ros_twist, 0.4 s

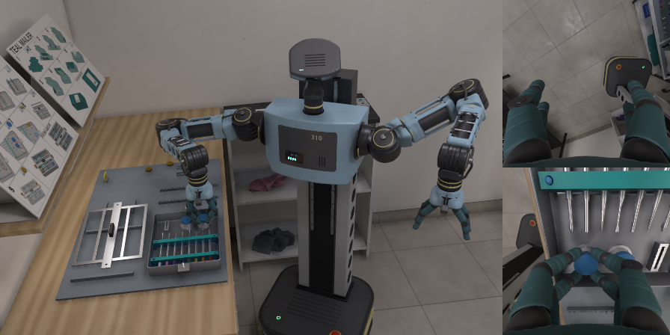R 366 -267 44, 0 -1 -100, 50 -87 0, 10, tips 19 -13 131, 19 14 131, -19 13 130, -19 -13 131. L 252 441 111, 0 0 -100, 0 -100 0, 112, tips 19 66 131, 19 -66 131, -19 -66 131, -19 66 131. Base. Camera 1427 464 980, -76 -39 -51, -42 91 -6

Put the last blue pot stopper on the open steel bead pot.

right_twist: {linear: {x: 0.000, y: 0.000, z: 0.000}, angular: {x: 0.00, y: 0.00, z: 0.00}}
right_gripper: {position: 0.021}
right_thumb: {thumb_x: 0.001, thumb_y: -0.022, thumb_z: 0.004}
right_index: {index_x: -0.001, index_y: 0.029, index_z: 0.007}
right_middle: {middle_x: -0.001, middle_y: 0.023, middle_z: 0.005}
right_ring: {ring_x: -0.001, ring_y: -0.022, ring_z: 0.005}
left_twist: {linear: {x: 0.000, y: 0.000, z: 0.000}, angular: {x: 0.00, y: 0.00, z: 0.00}}
left_gripper: {position: 0.112}
left_thumb: {thumb_x: 0.000, thumb_y: 0.000, thumb_z: 0.000}
left_index: {index_x: 0.000, index_y: 0.000, index_z: 0.000}
left_middle: {middle_x: 0.000, middle_y: 0.000, middle_z: 0.000}
left_ring: {ring_x: 0.000, ring_y: 0.000, ring_z: 0.000}
cmd_vel: {linear: {x: 0.000, y: 0.000}, angular: {z: 0.000}}
